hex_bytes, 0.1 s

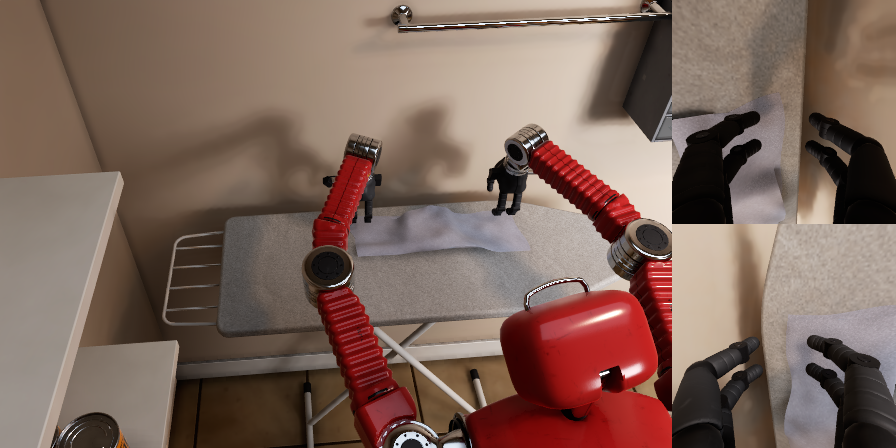R 412 1007 1146, -2 95 31, 5 31 -95, 53, tips 19 -35 147, 18 34 147, -18 34 147, -18 -34 147. L 47 1009 1125, -1 95 31, -4 -31 95, 54, tips 19 35 147, 18 -35 147, -18 -35 147, -18 35 147. Camera 1944, -1 69 72, 100 1 0

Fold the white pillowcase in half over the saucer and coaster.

8018077F680080080072C8007F18008008108008008008008007F38008017FA7EF800800800730800800800800800800800800800800800800
